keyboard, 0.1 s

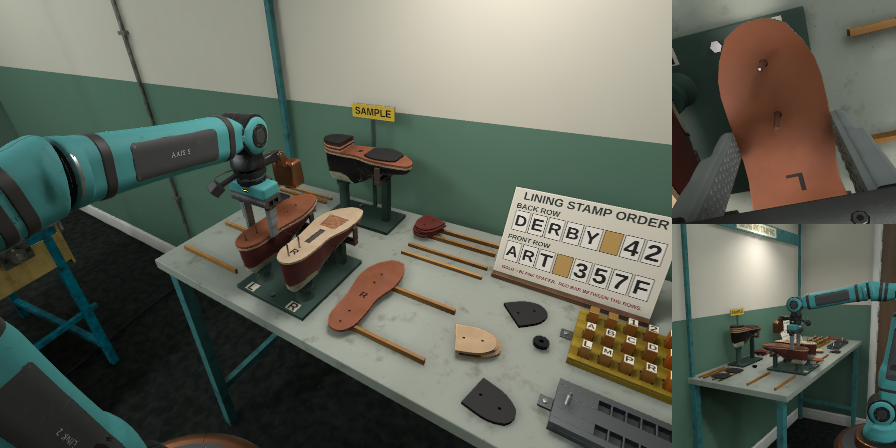R -207 465 765, 1 100 1, -81 0 58, 66. Camera 611, -4 52 85, 100 7 0

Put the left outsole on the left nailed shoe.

> r2 x12
